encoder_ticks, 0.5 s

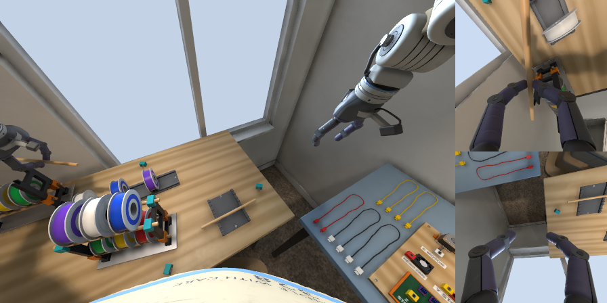R joints 137 33 -121 107 -72 26 53, 416 -269 1107, 17 0 -99, -28 96 -5, 52, tips 0 -34 146, 0 34 147. L joints 132 71 -132 84 -80 0 96, 383 611 1015, 18 20 -96, -98 7 -17, 5, tips 0 9 146, 0 -12 147. Torso joints 531. Base. Camera 98 4 1399, 67 2 -74, 3 -100 0
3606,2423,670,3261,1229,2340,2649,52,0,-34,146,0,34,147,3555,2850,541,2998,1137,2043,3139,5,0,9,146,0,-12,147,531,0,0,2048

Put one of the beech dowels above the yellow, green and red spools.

3605,2423,669,3260,1229,2340,2648,52,0,-34,146,0,34,147,3558,2939,564,2740,1217,1978,3062,0,0,3,144,0,-1,143,531,0,0,2048
